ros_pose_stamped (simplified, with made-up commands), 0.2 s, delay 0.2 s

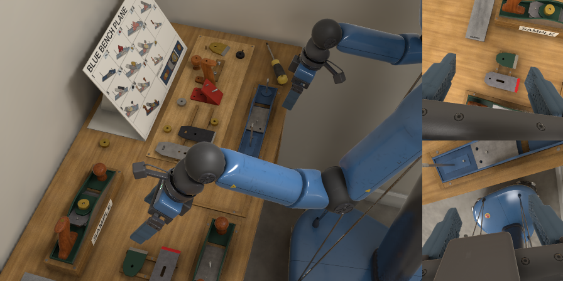R 330 -153 162, 25 7 -97, -24 -96 -13, 94. L 631 361 289, 55 15 -82, -5 -98 -20, 94. Base. Camera 417 874 1269, 9 -60 -80, -99 -14 0
right_pose: {position: {x: 0.3297, y: -0.1527, z: 0.1623}, orientation: {x: -0.983, y: 0.131, z: -0.122, w: 0.050}}
right_gripper: {position: 0.0940}
left_pose: {position: {x: 0.6306, y: 0.3610, z: 0.2894}, orientation: {x: -0.953, y: 0.052, z: -0.285, w: 0.092}}
left_gripper: {position: 0.0940}
base: {forward: 0.0000, left: 0.0000, turn_left: 0.000}

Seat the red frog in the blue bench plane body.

right_pose: {position: {x: 0.3285, y: -0.1521, z: 0.1628}, orientation: {x: -0.982, y: 0.131, z: -0.123, w: 0.050}}
left_pose: {position: {x: 0.6294, y: 0.3615, z: 0.2900}, orientation: {x: -0.953, y: 0.052, z: -0.285, w: 0.092}}
base: {forward: 0.0293, left: -0.0005, turn_left: 0.073}
